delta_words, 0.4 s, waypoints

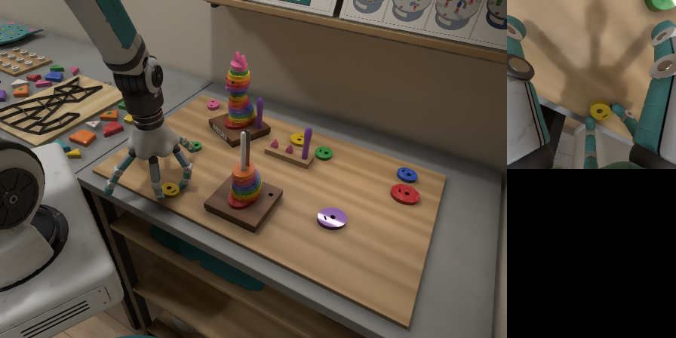R -191 544 595, 5 100 -4, 70 -6 -72, 125, tips 0 -118 127, 109 -36 131, 25 39 148, -29 37 148, -109 -36 131. Base. Camera 570, 2 65 76, 100 -3 0

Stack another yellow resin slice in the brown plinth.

R left 1 down 2 near 1 tipaway 0 close 23t500500500i502499498m498487497r508495499l498499498 B500500500
